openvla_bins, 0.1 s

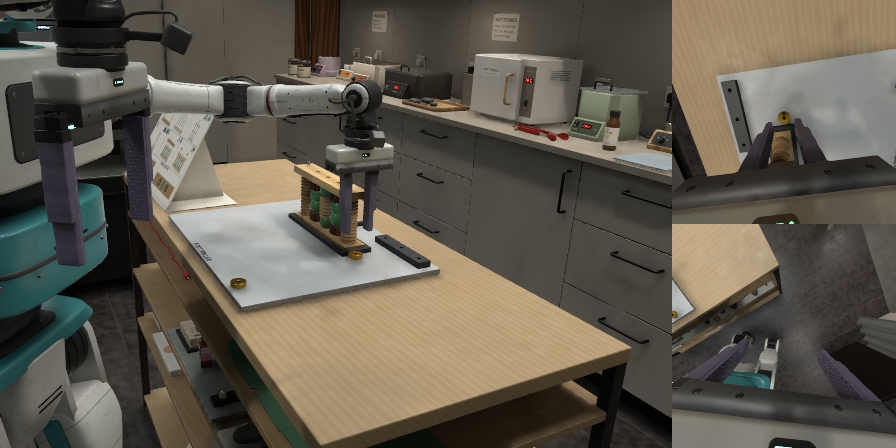R -237 5 643, -3 95 32, -18 31 -93, 128. L 43 5 1249, -3 95 32, -89 13 -44, 40. Base. Camera 493, 3 -95 -32

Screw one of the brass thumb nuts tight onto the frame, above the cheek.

128 128 128 128 128 128 255 128 132 129 128 128 128 79 128 128 128
